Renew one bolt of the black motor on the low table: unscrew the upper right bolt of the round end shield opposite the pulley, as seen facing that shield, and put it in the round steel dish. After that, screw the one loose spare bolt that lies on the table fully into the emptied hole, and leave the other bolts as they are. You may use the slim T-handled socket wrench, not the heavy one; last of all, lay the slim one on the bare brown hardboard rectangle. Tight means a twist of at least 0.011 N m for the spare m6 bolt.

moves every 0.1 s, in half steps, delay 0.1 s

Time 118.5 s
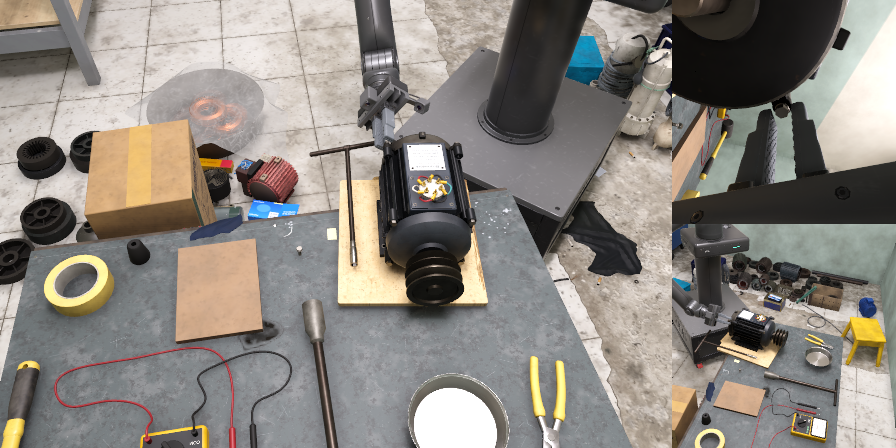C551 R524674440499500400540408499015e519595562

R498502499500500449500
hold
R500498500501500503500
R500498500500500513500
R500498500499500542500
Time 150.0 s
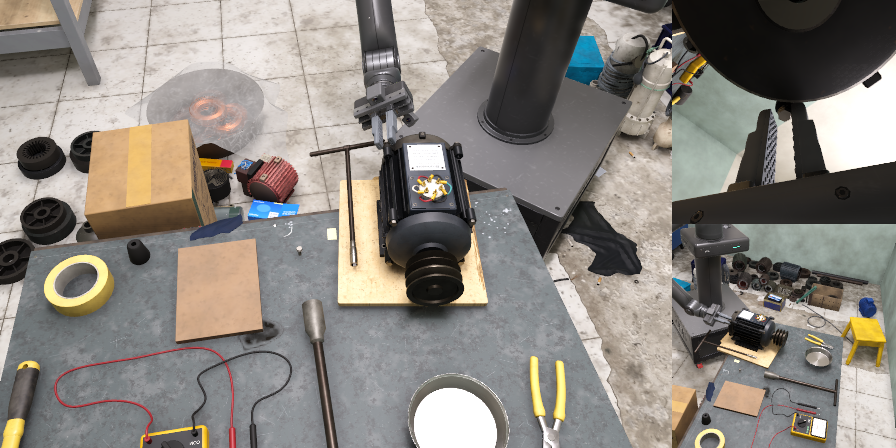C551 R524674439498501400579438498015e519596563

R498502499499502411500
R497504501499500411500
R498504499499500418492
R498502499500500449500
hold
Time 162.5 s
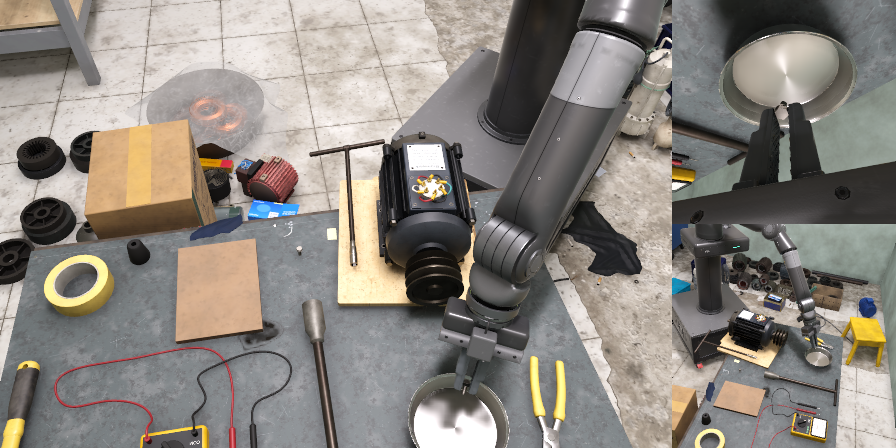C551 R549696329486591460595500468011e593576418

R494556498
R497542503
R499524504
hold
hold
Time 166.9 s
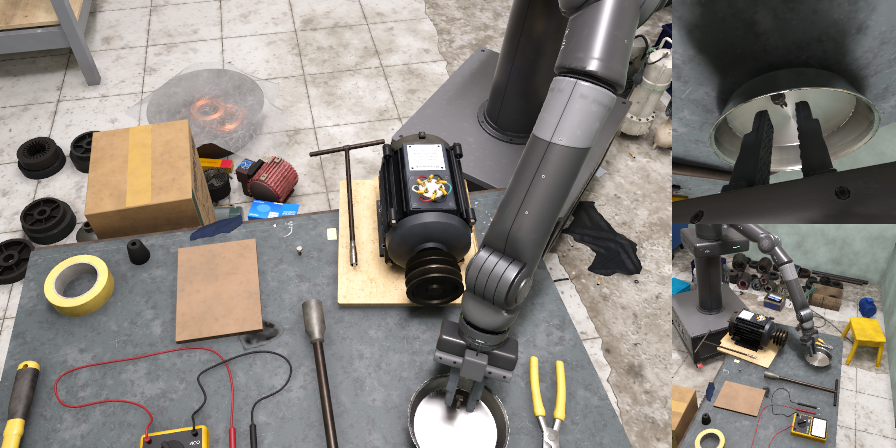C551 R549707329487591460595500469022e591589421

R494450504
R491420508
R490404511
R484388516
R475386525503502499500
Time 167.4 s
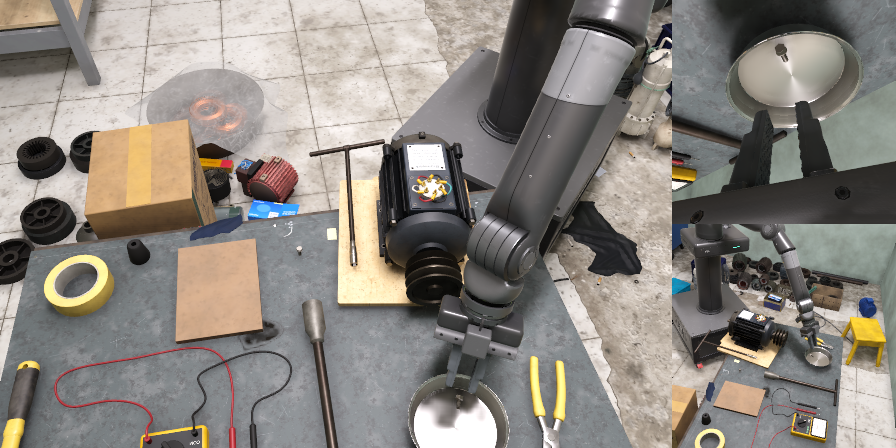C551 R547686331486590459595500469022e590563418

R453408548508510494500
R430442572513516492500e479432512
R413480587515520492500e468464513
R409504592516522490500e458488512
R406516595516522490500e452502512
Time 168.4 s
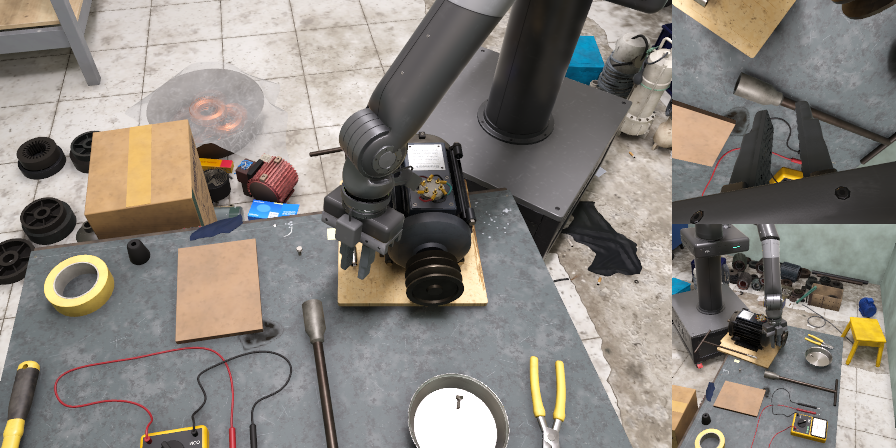C551 R505677376492599485578497438022e568549426

R411518593516522490500e447536521
R415524592514522490500e446544522
R427542588513520492500
R442564582511516493500
R464578564508510496500
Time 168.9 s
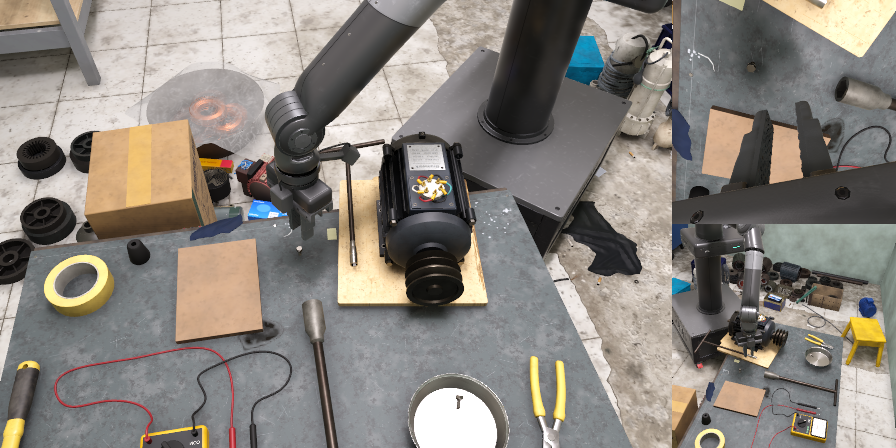C551 R484687400500600499565499424022e553563433

R483580545
R498566527500502500500
R501544517
R503520505
R501506503
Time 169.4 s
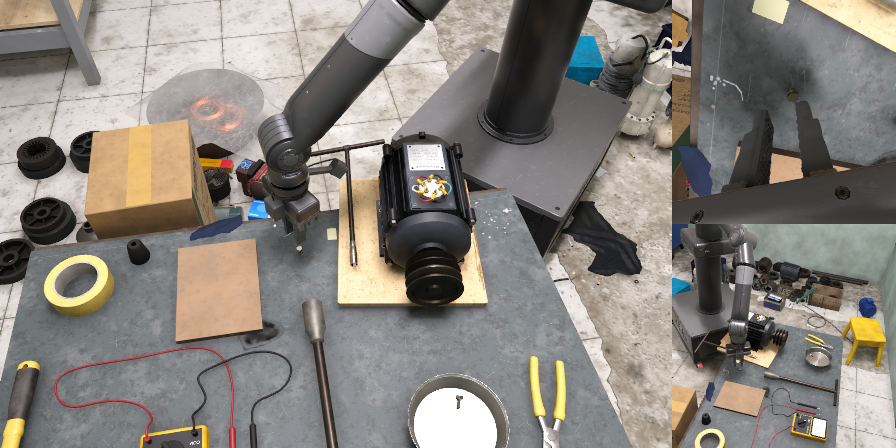C551 R483702407500600500563500422022e549574437

R500500500
hold
R501502498500500500497
R501512492
R502524486
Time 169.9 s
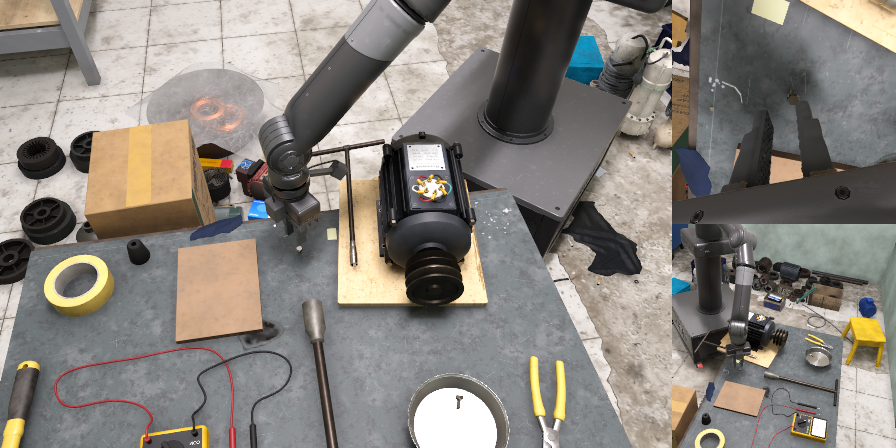C551 R483703406500600500563500422022e549576437

R502528488499500502500
R501526492
R500522494
R501520498
hold
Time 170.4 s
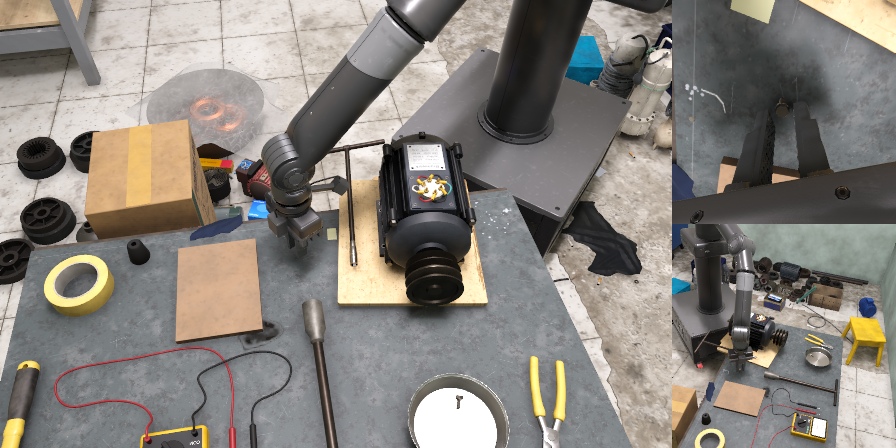C551 R483710404500600500563500422019e549583439

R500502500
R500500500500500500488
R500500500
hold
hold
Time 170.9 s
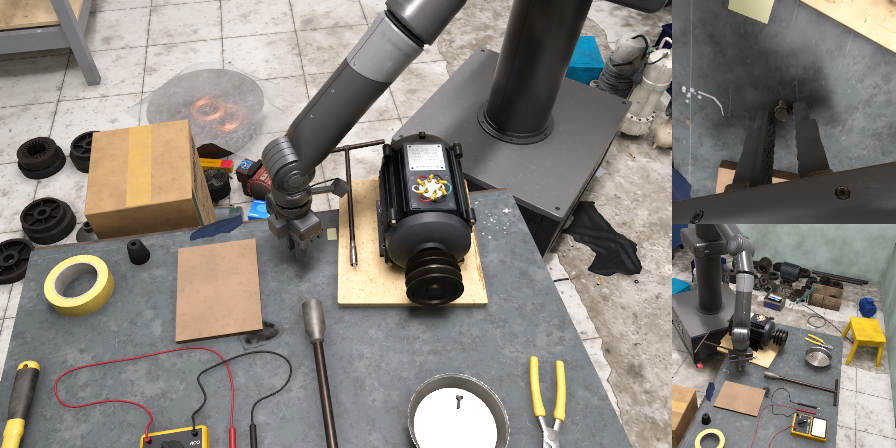C551 R483711404500600500563500422011e549584439

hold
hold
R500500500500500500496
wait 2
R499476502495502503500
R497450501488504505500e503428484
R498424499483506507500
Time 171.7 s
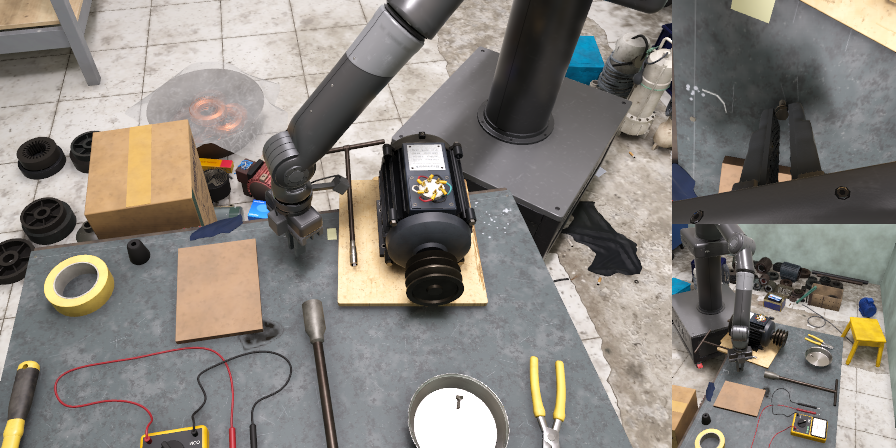C551 R483705404498600495562498421011e549576437

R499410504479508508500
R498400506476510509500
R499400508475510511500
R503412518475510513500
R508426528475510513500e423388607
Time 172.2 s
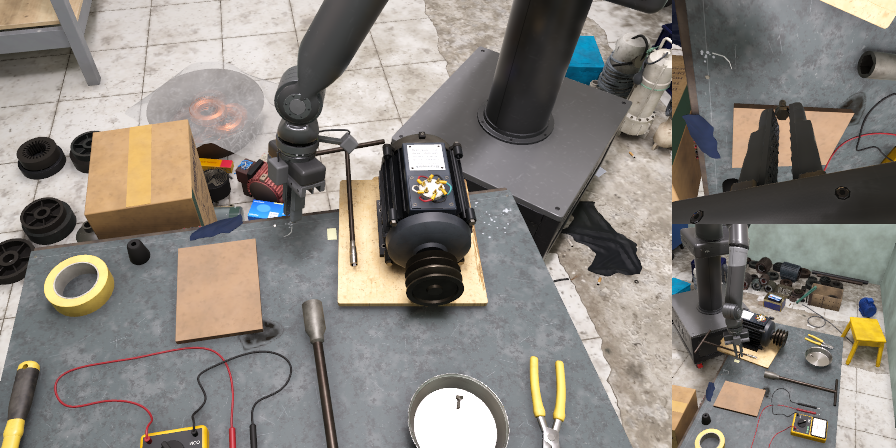C551 R483681407486596474556486418012e541541446

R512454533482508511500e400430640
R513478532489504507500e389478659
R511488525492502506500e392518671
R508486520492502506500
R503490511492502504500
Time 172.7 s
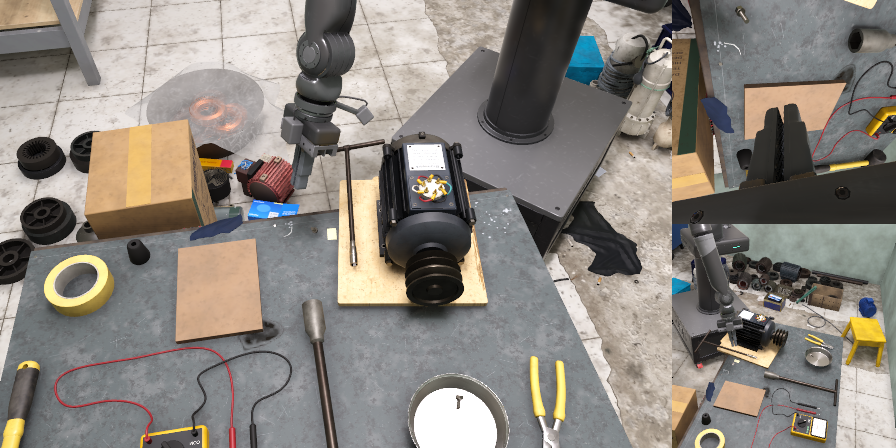C551 R486673415476591465553482417003e516534486

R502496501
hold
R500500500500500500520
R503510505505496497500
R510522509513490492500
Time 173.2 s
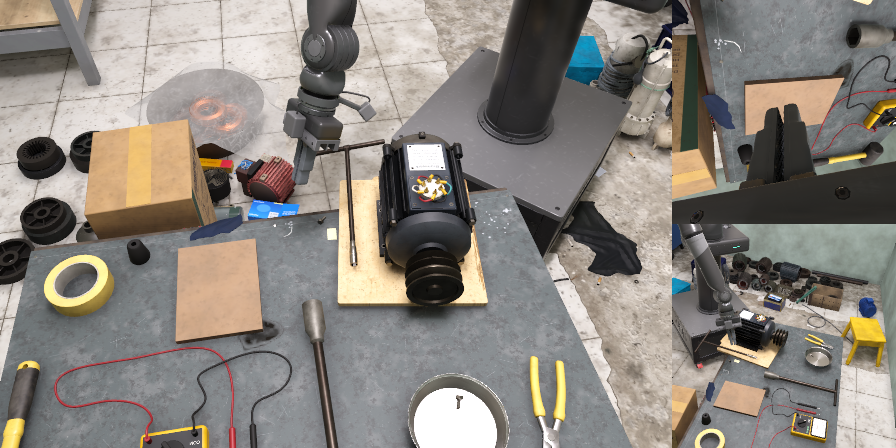C551 R486674415477591465553482417003e515535487

R515530507516488490500
R508522502510490495500e608490336
R498504499508492496500e603504365
R496498499509492499500e576510409
R502504501511492497500e547516446
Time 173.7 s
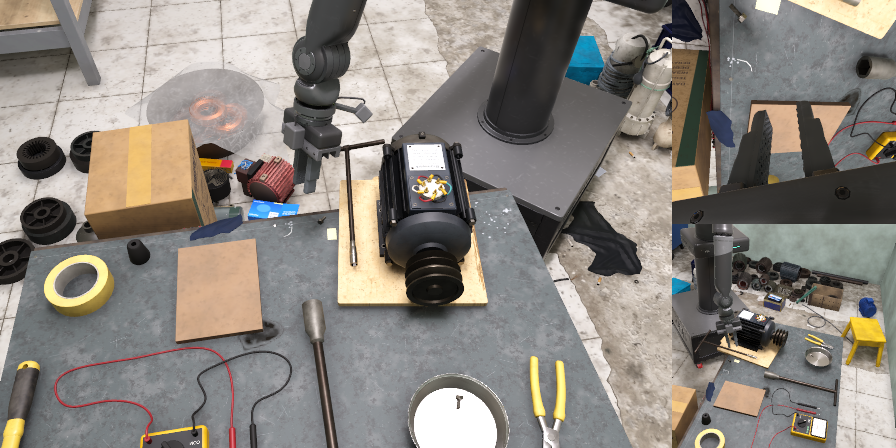C551 R487678416485595472560486421023e539533451

R504514506510494495500e528522465
R505514504510492495500
R508526509517486493500
R510544514528478486500
R515558518533472481500
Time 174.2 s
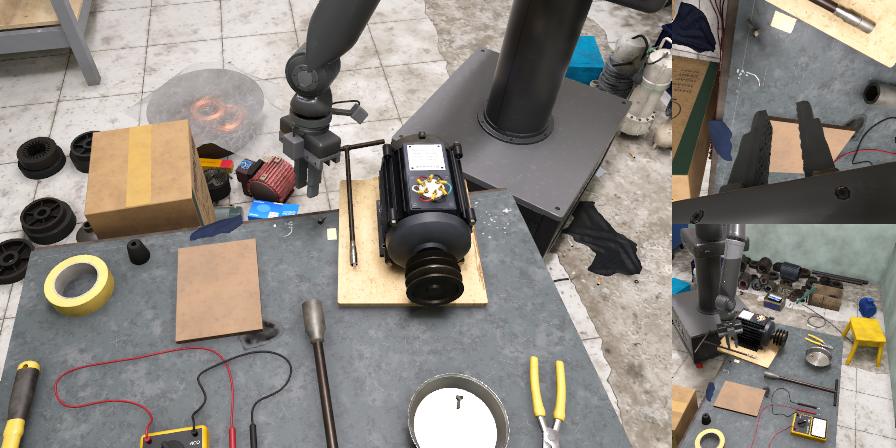C551 R489684418495599486569493428023e548543440

R515564520535470482500
R514566521535470484500
R515566520532474485500
R511556516525480487500
R507540511518484491500
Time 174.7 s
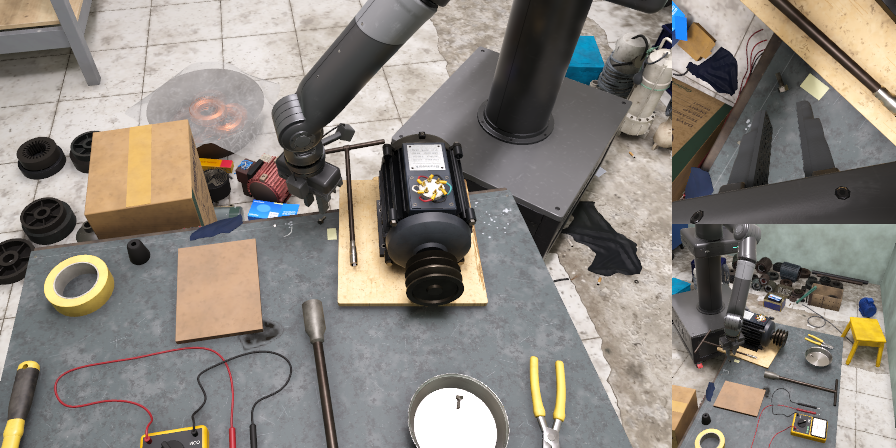C551 R493701423511598516584499446023e553570434

R503522505510490495500
R502510501
hold
hold
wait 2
R501516503500500500496
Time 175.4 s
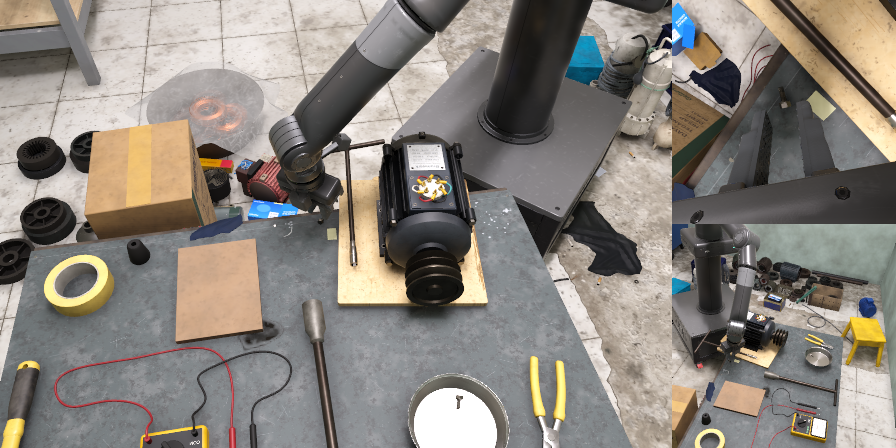C551 R493704424513597521586500450023e553576434

R501534503
R501538503501500503500e503540505
R500530500e505532504
R500518500e501518503
R499506502e499506502
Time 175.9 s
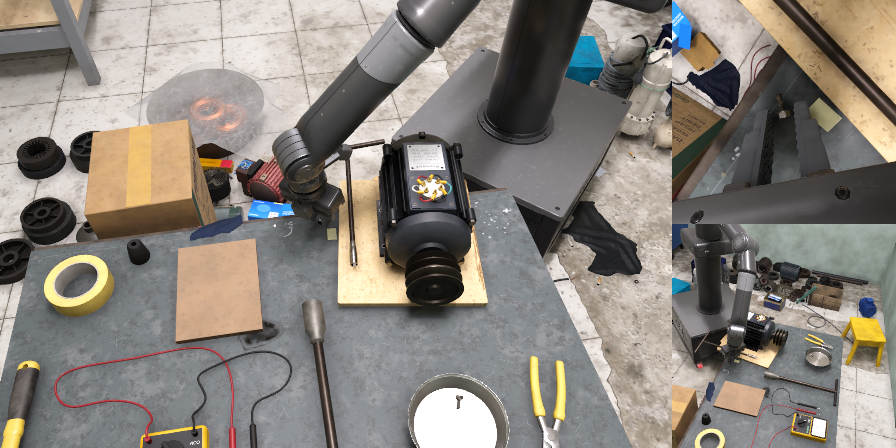C551 R494712424512597521586501450019e553583436

hold
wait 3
R500500500
R500502500
R500504500
R500504500
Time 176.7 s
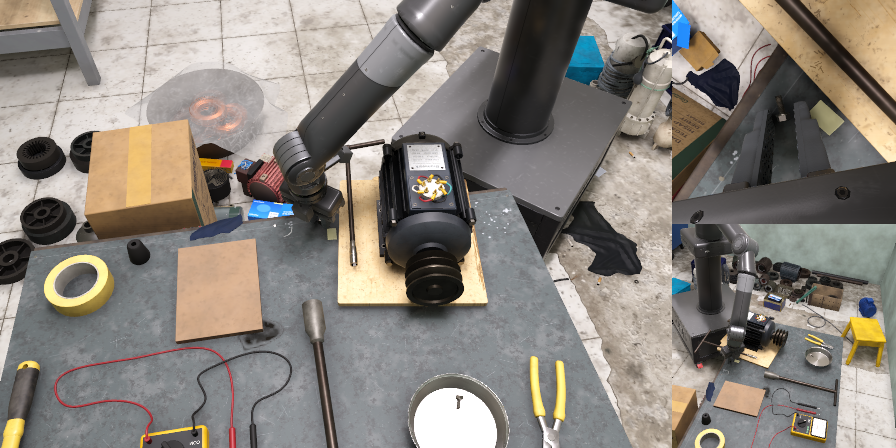C551 R494713424511597521586501450019e553584436

R500504500
R500504500
R500500500
hold
R500500500
hold
hold
hold
R500500500500500500487
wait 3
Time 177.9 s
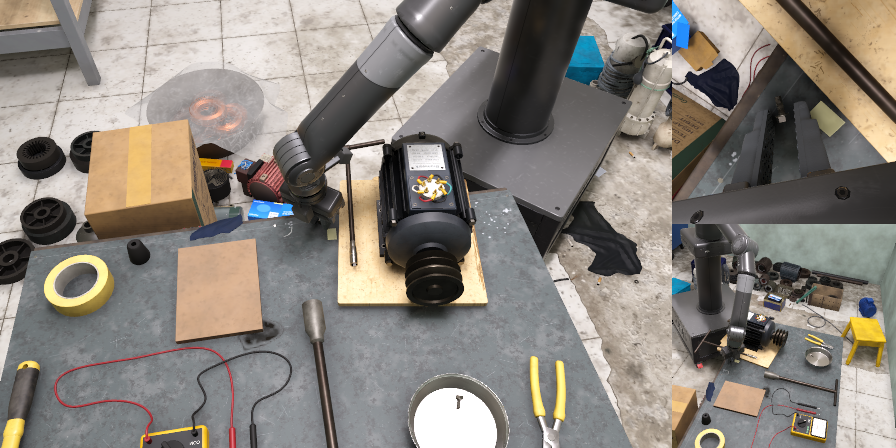C551 R494713424512597521586501450019e553584436

hold
hold
hold
hold
R499480497494498500500
R497462497485494501500
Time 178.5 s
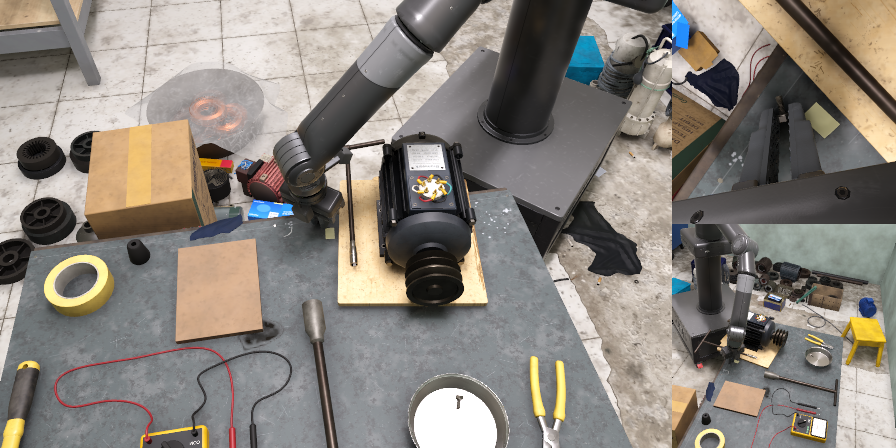C551 R493712424511597520587500450011e552582436

R494460492475490505500
R492472491471488505500
R489480488468486507500
R490484486464486507500
R490482486464486507500
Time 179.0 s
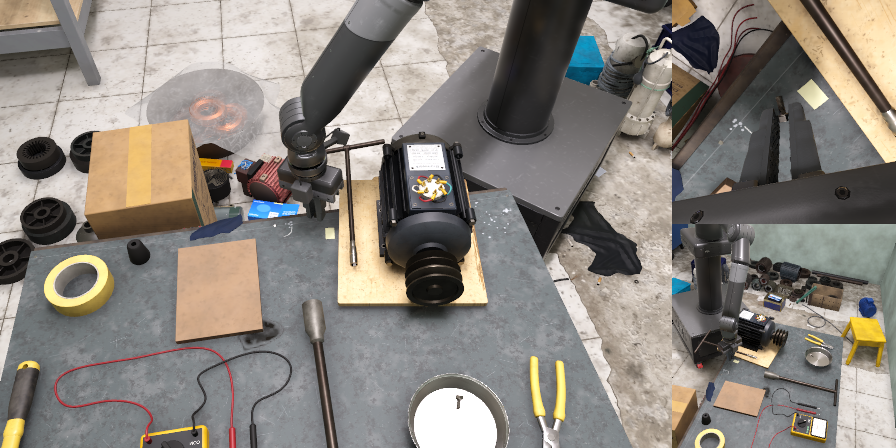C551 R491705421505600493592493461011e542562441

R488482486464486507500
R488482486462484507500e411464599
R489482488462484507500e407480619
R490484486464484507500e407500638
R490488486464484507500e413524650
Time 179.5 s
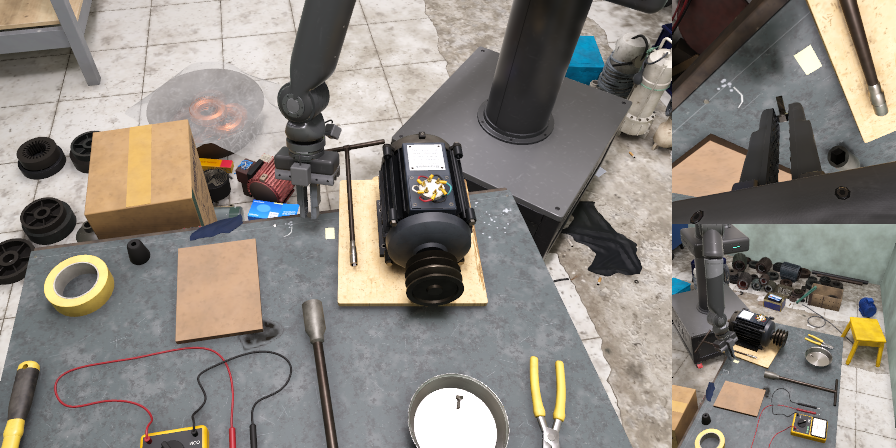C551 R489700418501592462597490478011e520555469

R488492486462486507500e428550651
R488500486460486506500
R486506485462484507500
R487510483462484507500
R489514484462484507500
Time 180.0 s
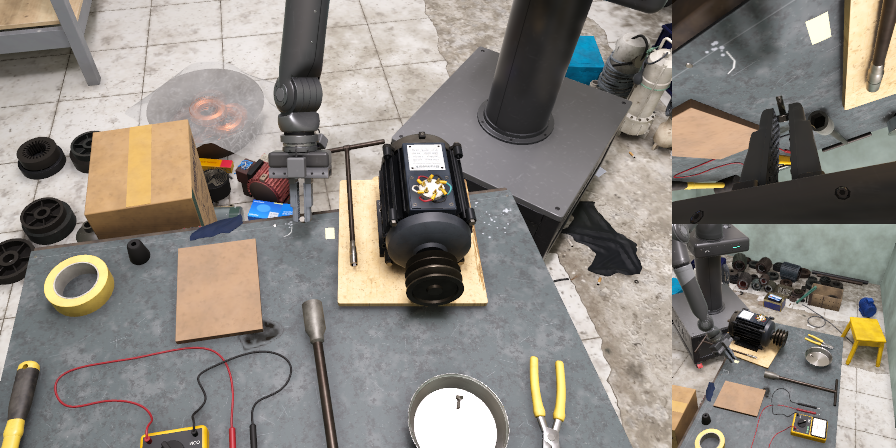C551 R485700413503574433600492495011e508572502

R488516486462486507500
R490516486462486507500
R492514487464486507500
R493516489468488507500
R494520492475490505500
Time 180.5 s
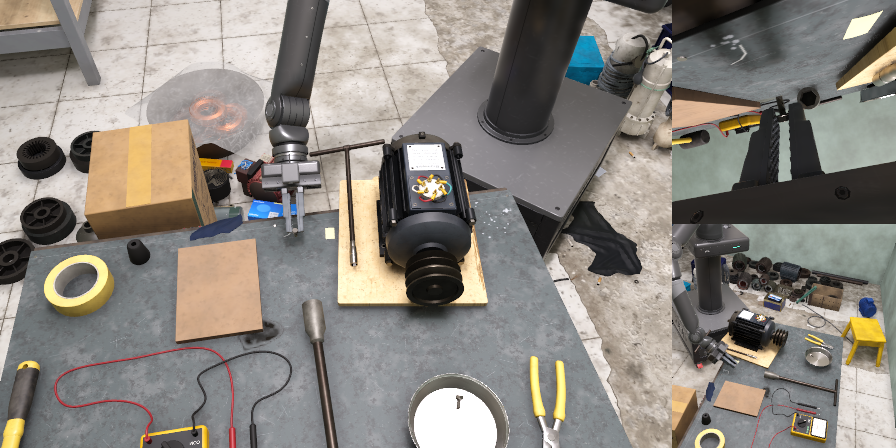C551 R482704409508549413600500509011e511594511

R497524497487494502500
R501526498496498501500
R502518501
hold
R500500500
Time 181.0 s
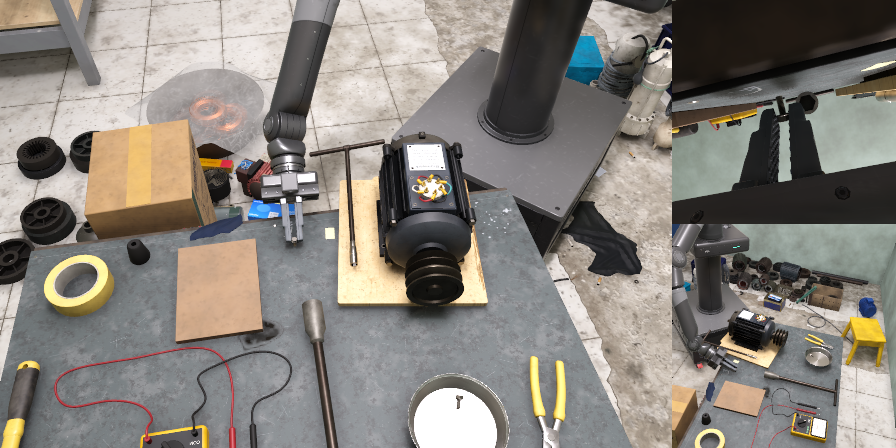C551 R481708409510544411599502512011e514602509

hold
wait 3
R500502500
hold
R500504500
hold
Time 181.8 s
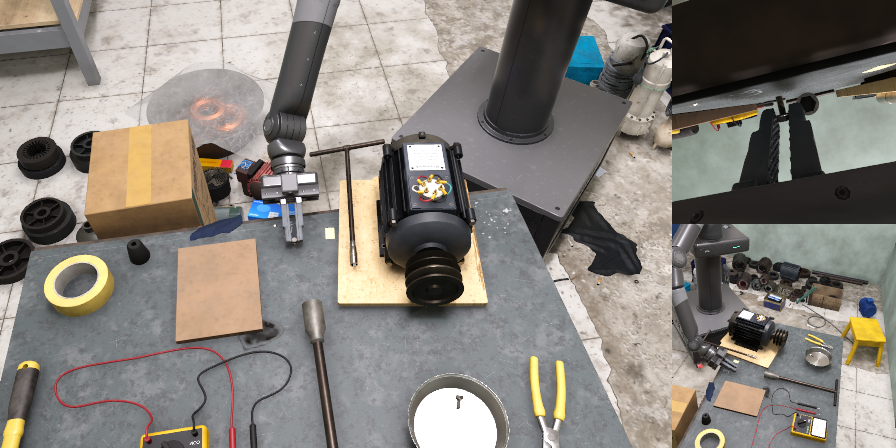C551 R482709409510544411599502512011e514603509

R500502500
R500502500
R500504500
hold
R500500500
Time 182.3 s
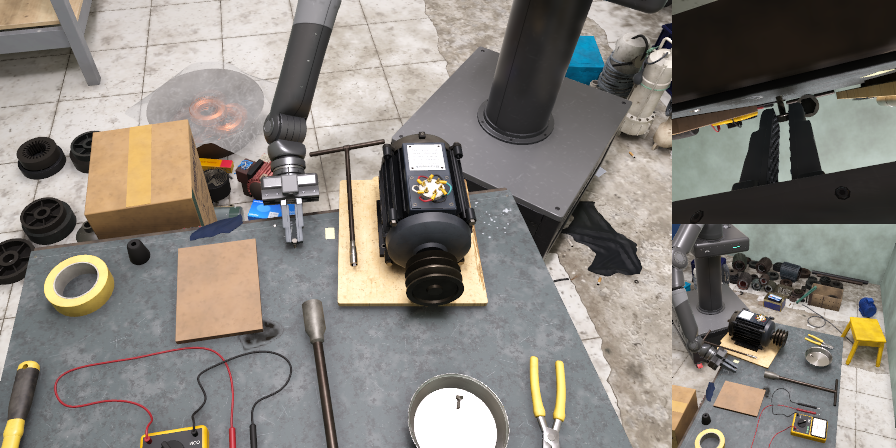C551 R482710409510544411599501512011e514604508

hold
hold
hold
hold
hold
R500500500500500500511
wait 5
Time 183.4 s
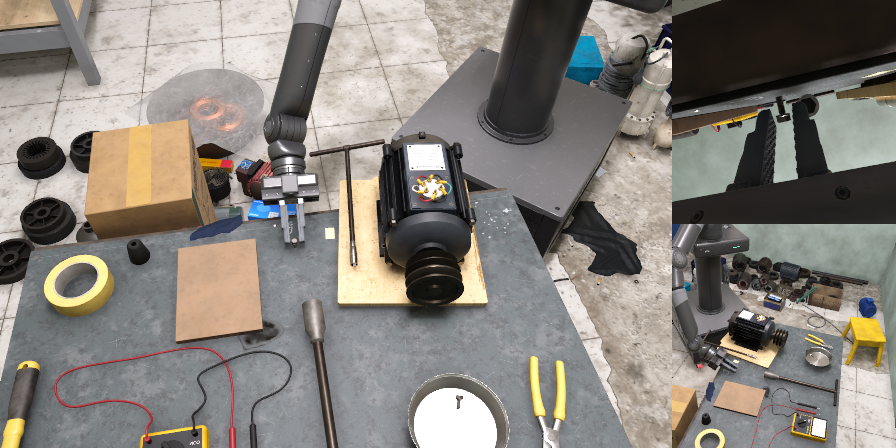C551 R482710409510544411599502512022e514604508

hold
hold
R498498499508508496500
R496498499517516493500
R496496499526522490500
R498498499534528486500
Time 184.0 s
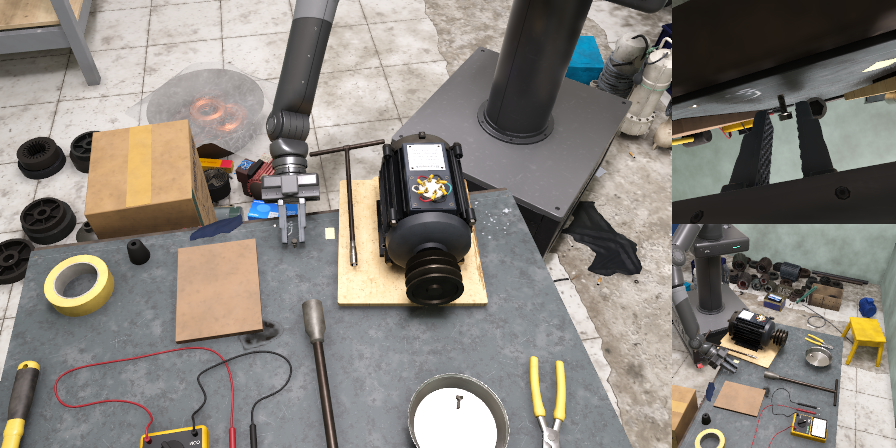C551 R481709408503554416600496501022e512597509

R499496502536530486500
R501496503536530486500
R499498502537530485500
R502498501537530485500
R502498501537530485500
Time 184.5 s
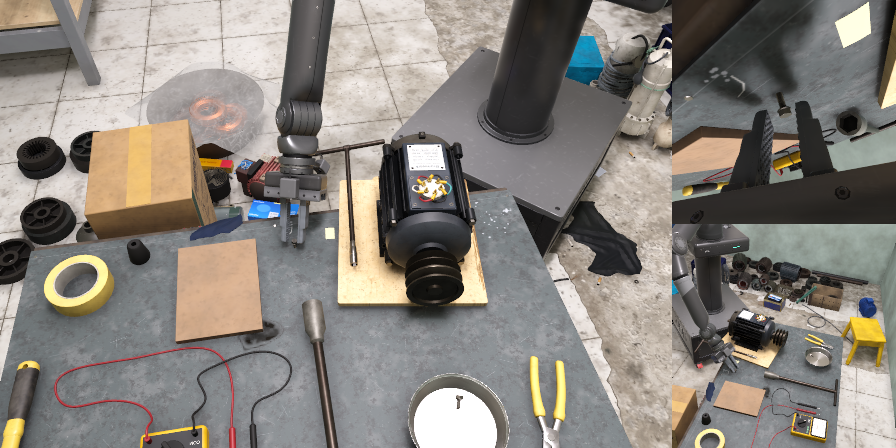C551 R481709409492579439595486470022e509580498

R500500500537530485500
R497496495536530486500e589432306
R497494495536528486500e610466317
R497496497536528486500
R497494495536530486500
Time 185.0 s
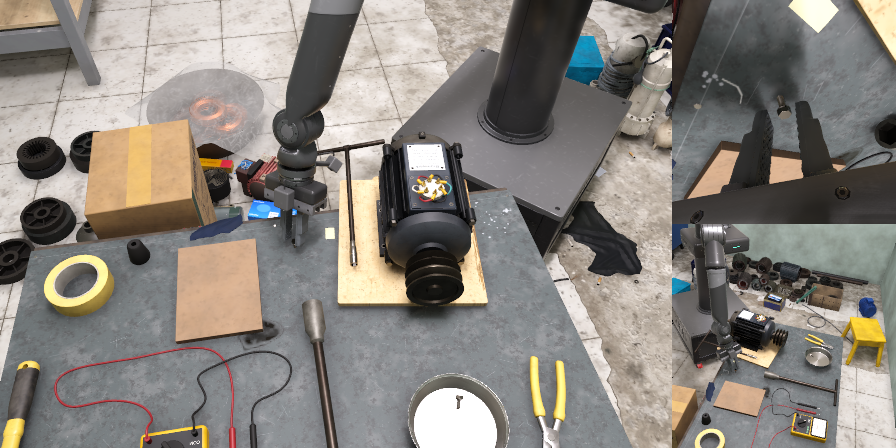C551 R480709409492595470581488442022e531567453

R499494496536530486500
R501496498536528486500
R502498501531522489500
R502500501521516492500
R502500501512510495500
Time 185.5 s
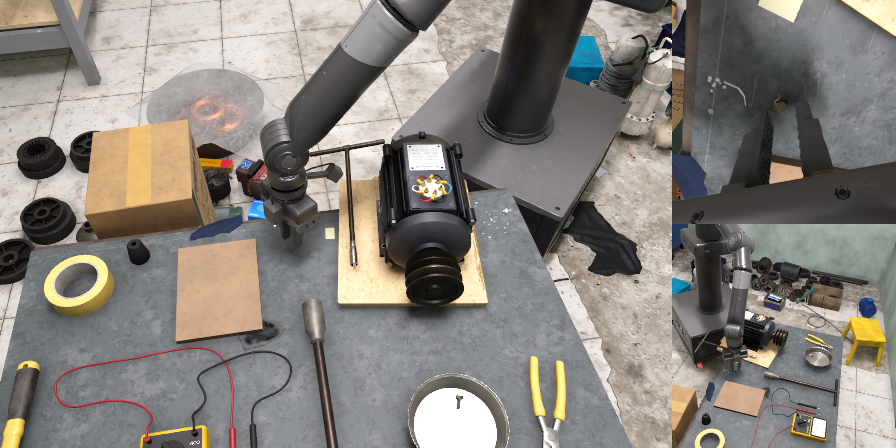C551 R480708409499600498564499423022e548580438

hold
hold
hold
R500510500500500500497
R497518501500500500484
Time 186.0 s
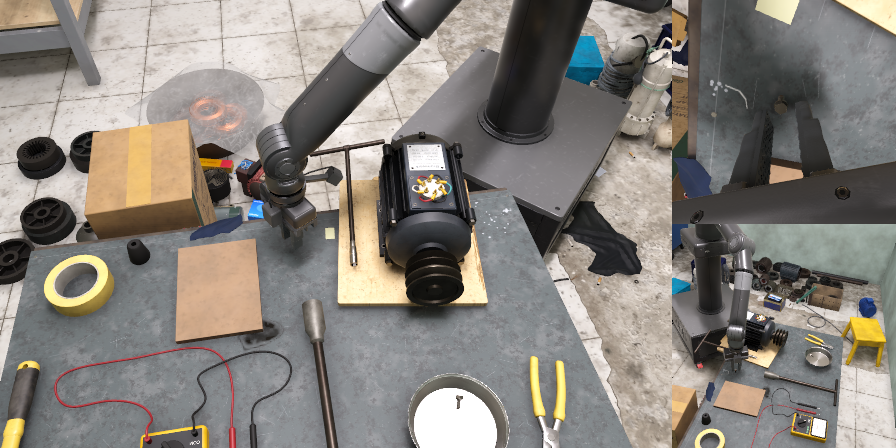C551 R480709409500600500563500422022e548582439

R499516502
hold
hold
hold
hold
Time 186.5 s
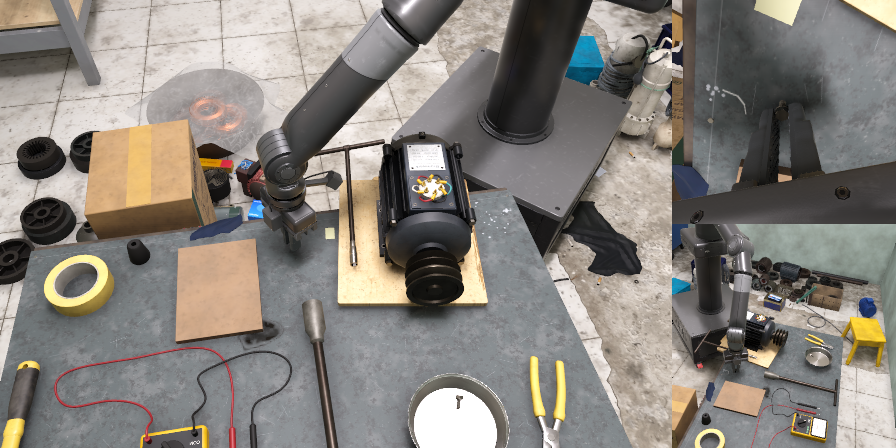C551 R480711409500600500563500422011e548584439

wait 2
Re492494504
Re482486511
R497498501e474482515
Re473484519
Re473484519
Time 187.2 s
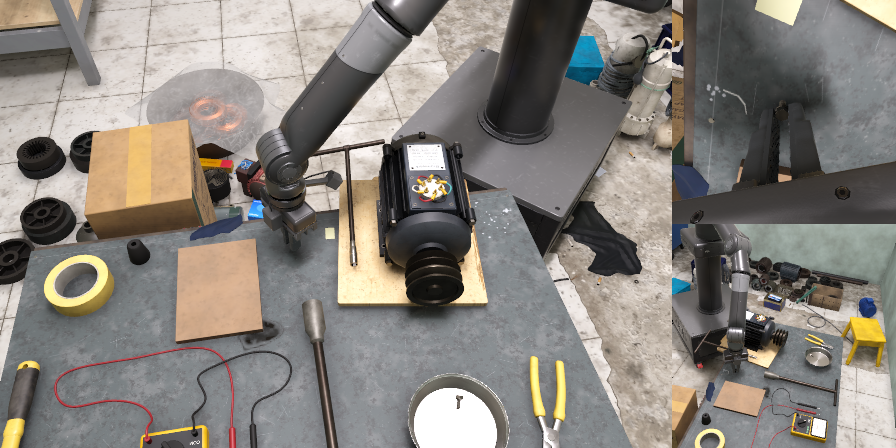C551 R480711409500600500563500422011e543581442

Re475484519
R497482501495502503500e479462512
R500458500488504505500
R497432501483506507500
R499416504479508508500
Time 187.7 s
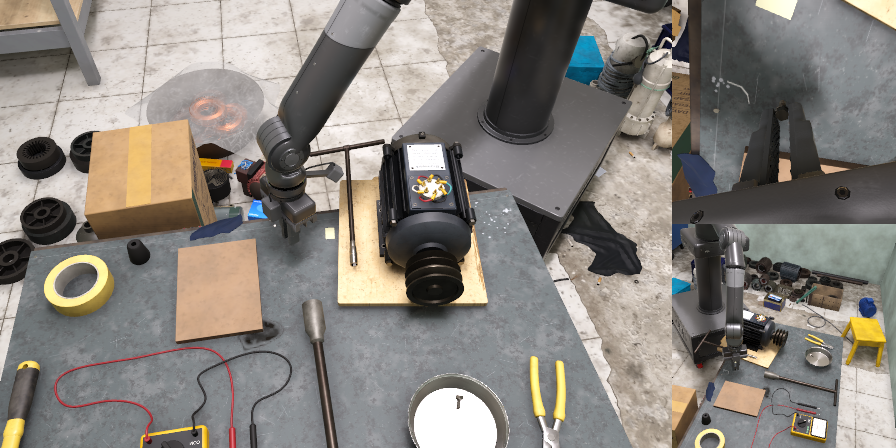C551 R480703409496600492561496421011e538566445

R498404506476510509500
R499400508475510511500
R505410518473510512500
R511424531472510514500
R521446545475510517500
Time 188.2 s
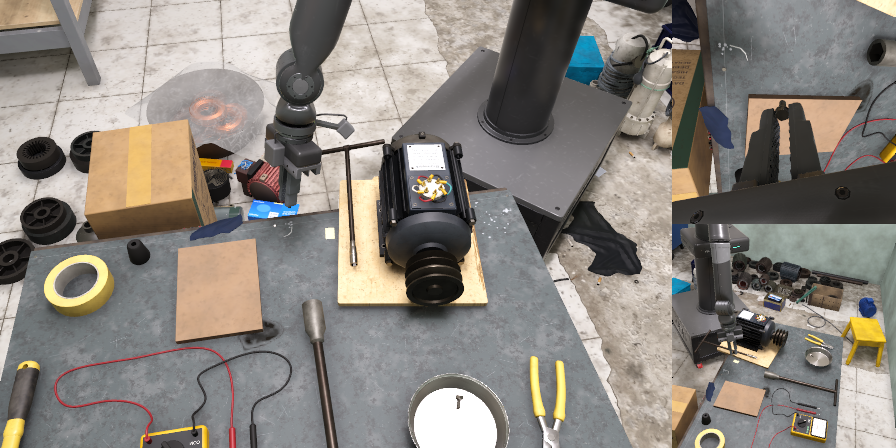C551 R481679413483594470554484418011e526535466

R528466555475510517500e418480669
R535482566475510519500e420518682
R539492574474510521500
R544496578475510524500
R545500580475510524500
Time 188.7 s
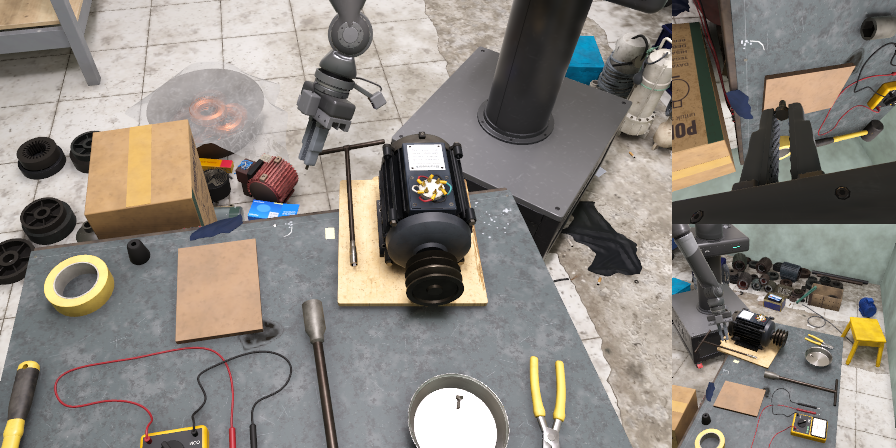C551 R491673431462580454550476417011e509539510

R545502580475512524500
R547504583475512524500e490586627
R547504583475510524500
R548504585475510524500
R548504585476510522500
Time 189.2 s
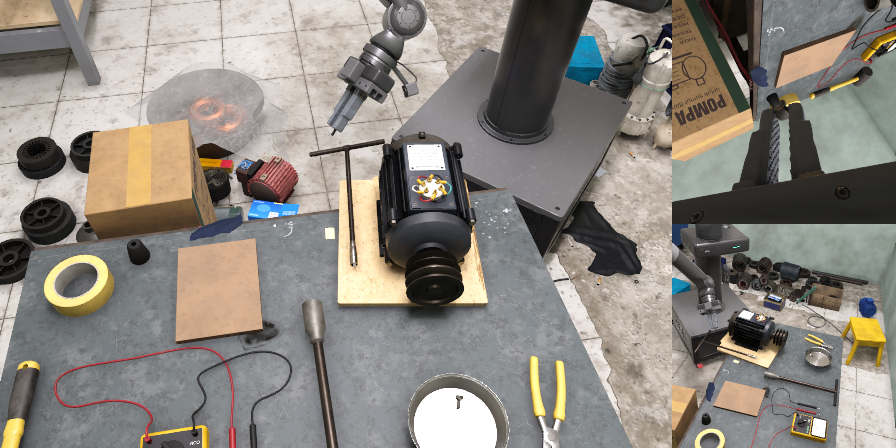C551 R503672453441558444548469418011e507560542

R549504583476508522500e525588597
R547504568476502522500
R542506545477492520500
R534508517480480517500
R525508494486472512500
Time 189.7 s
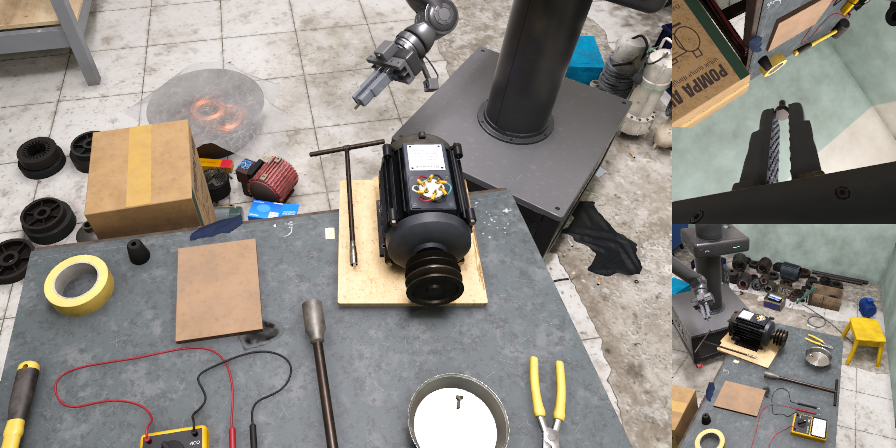C551 R514671467434533432557462427011e514576561

R517506480489468509500
R514504475489468509500
R516504476489468509500
R516504476489468509500
R516502476491468510500
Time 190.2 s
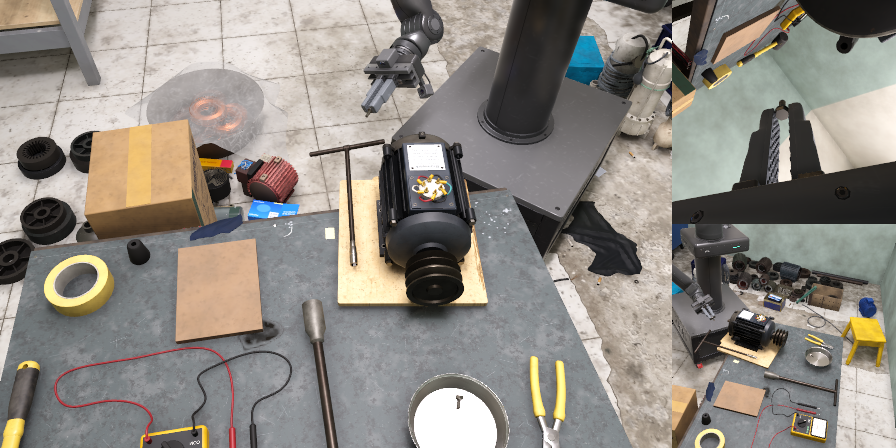C551 R518672461455519413578461451011e512577557

R516502476491468510500
R514502477489470507500
R516502478489470507500
R517502480489468509500e493508470
R517502480489468509500
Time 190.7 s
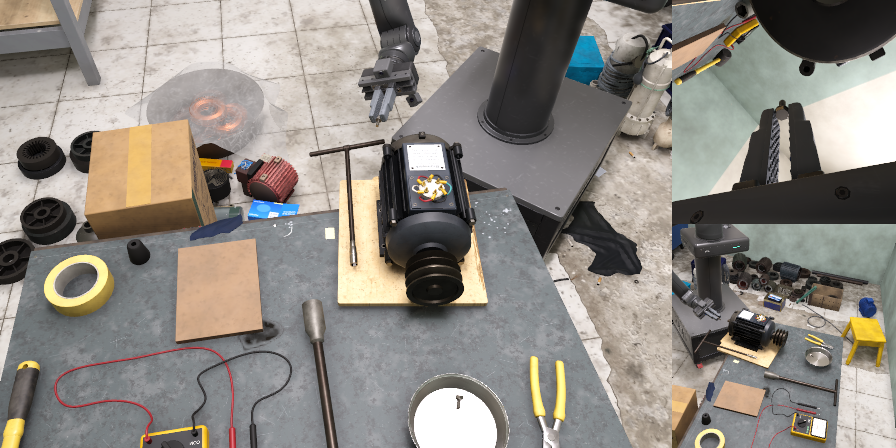C551 R523673455481507402592465480011e510578549

R514502475491472508500
R512500470491478508500
R507500466494486504500
R501500465497494501500
R500498473
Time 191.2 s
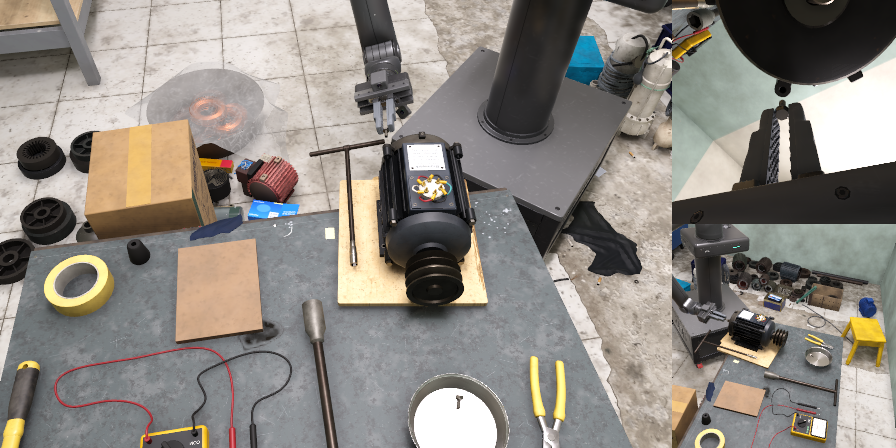C551 R525673446498500400595469498011e508580539

hold
hold
hold
R498500499
R497500495
R499500489
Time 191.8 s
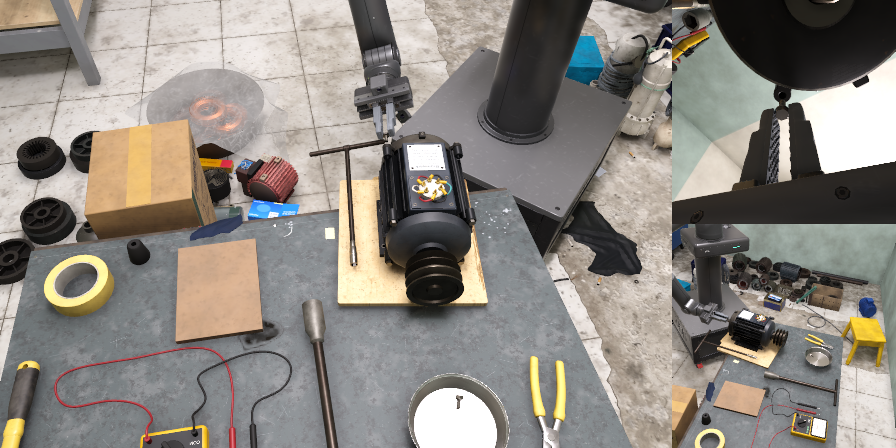C551 R525673445498500400595469498011e508580538

R499500489
R499500489
R501500492
R502500494
R499498496
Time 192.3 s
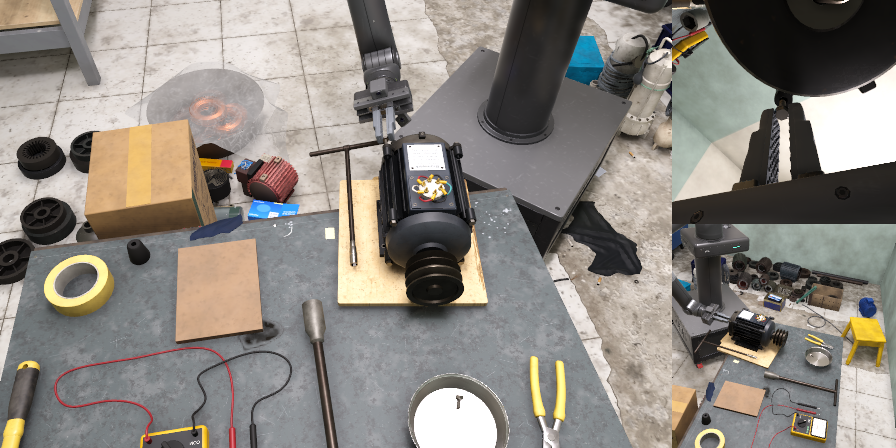C551 R525673442498500400595469498011e508581537

R499498496
hold
R501500496
R500500500
hold
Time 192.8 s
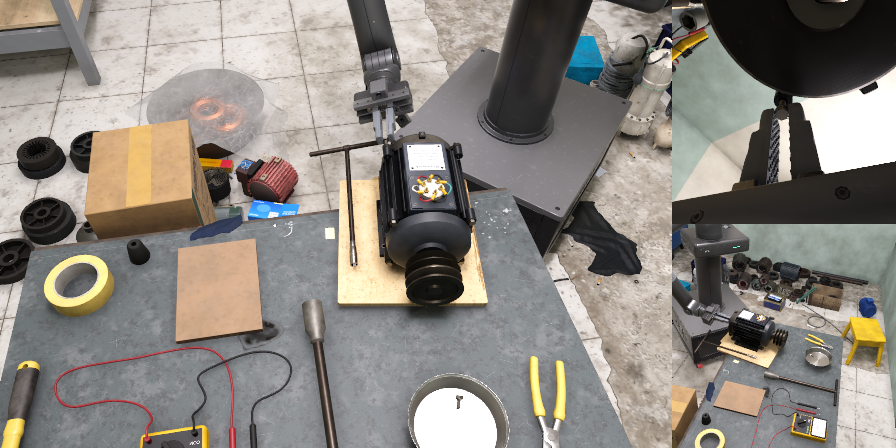C551 R525673442498500400595469498011e508581536

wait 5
R501500503
R501500504502500501500
R501500503
hold
R501500496
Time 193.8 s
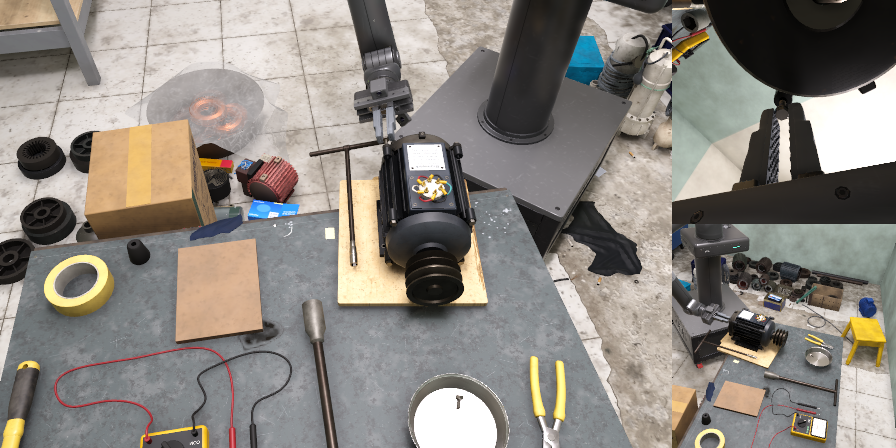C551 R525673442498501400595469498011e508580537

hold
R499500496
R499500496
hold
R501498496
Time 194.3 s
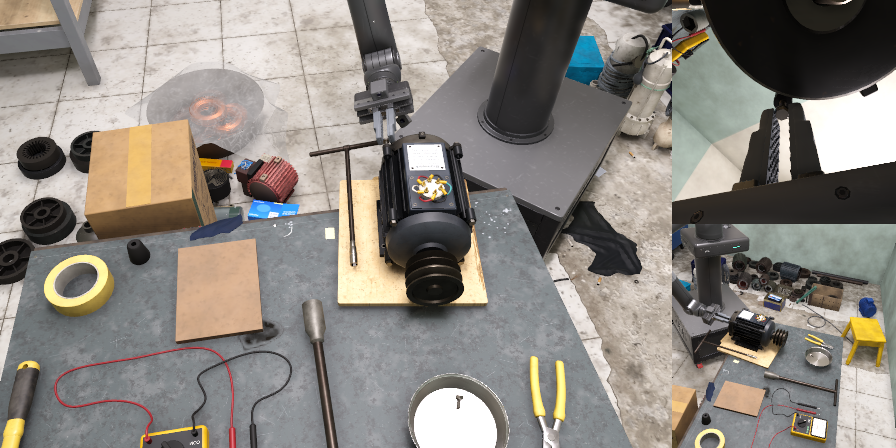C551 R525673441498501400595469498011e508580536

R499498496
R499500496
R499500496
R501500496
R501500496
